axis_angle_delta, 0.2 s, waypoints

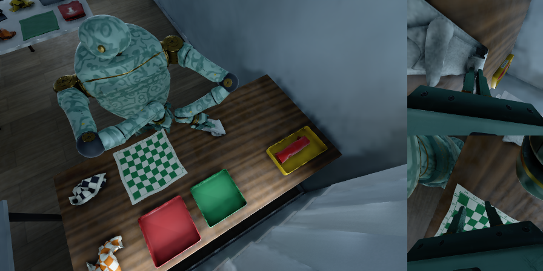R 309 31 98, -1 0 -100, 71 70 0, 44. L 402 291 45, 39 68 -62, 30 54 79, 7. Base. Camera 814 -3 1005, -37 21 -91, 50 87 0

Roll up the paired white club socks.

right position: 0.0 0.0 0.0; gripper: 4.3
left position: 0.0 0.0 0.0; gripper: 4.7
base: 0.0 0.0 0.0
